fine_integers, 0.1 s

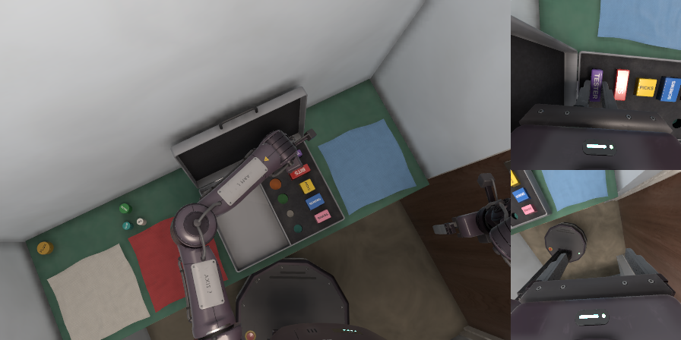R 388 -329 1134, 0 0 -100, 26 -97 0, 110. L 604 63 880, 12 -23 -97, -89 -46 0, 19. Base. Camera 335 175 2110, 18 0 -98, 2 -100 0
38821,-32919,113363,-31122,-4091,24,11000,60422,6331,88016,25504,-15535,3399,1943,0,0,0

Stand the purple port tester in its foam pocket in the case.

38827,-32932,113356,-31122,-4091,28,11000,60446,6332,87736,25505,-15540,3392,1753,-10,-7,0
